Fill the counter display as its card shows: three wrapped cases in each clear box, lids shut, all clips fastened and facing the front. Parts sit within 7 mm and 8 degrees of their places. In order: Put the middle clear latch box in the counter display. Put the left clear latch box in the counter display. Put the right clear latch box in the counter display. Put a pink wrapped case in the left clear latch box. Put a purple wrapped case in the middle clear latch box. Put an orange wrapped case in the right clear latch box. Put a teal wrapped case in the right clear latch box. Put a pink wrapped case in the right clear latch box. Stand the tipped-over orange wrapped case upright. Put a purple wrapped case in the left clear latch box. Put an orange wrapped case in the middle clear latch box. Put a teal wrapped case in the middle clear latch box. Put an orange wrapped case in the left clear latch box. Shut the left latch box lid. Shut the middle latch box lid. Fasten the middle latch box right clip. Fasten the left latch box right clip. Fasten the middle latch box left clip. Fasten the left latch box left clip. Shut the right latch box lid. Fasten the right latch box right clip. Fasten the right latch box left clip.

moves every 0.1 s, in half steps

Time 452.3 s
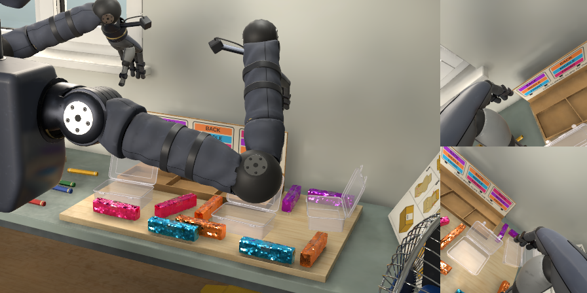C518 R528591584500600500534500594096t515488623i521606624m504606625r487607622l472604602e520596502 L444590673500600500465500406096t515512623i521394624m504394625r487393622l472396602e359570648

hold
B497500501
B488500503
B477500505
B466500508
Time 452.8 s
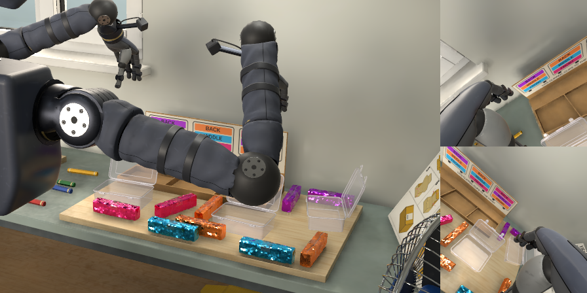C518 R527592582500600500534501594096t515488623i521606624m504606625r487607622l472604602e518596498 L441590670500600499466499406096t515512623i521394624m504394625r487393622l472396602e357570643

B456500510
B447499512
B441499514
B438499514
B436499513
